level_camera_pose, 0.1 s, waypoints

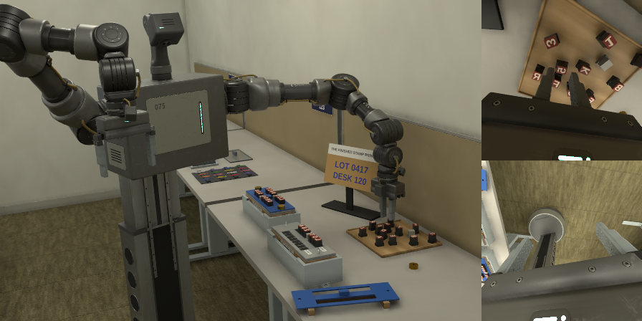R -278 321 1226, 0 100 0, -79 0 -61, 110. L 449 683 1747, 0 100 0, 51 0 -86, 27. Base. Camera 750, -2 26 97, 100 6 0
R430580556500600500421500439110 L612671687500600500551500414027 B500500500

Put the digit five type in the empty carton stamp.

L612679687501600500551500414027
